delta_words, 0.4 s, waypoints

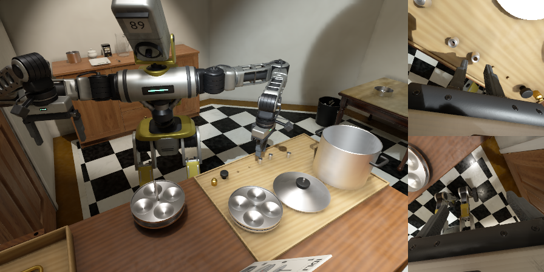R -424 380 575, 0 100 0, -99 0 -14, 110. L 215 569 754, -1 100 0, -61 -1 -80, 32. Base. Camera 638, -1 55 84, 100 2 0

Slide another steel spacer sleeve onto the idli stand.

R right 0 L right 3 down 40 near 1 tipright 1 B500500500
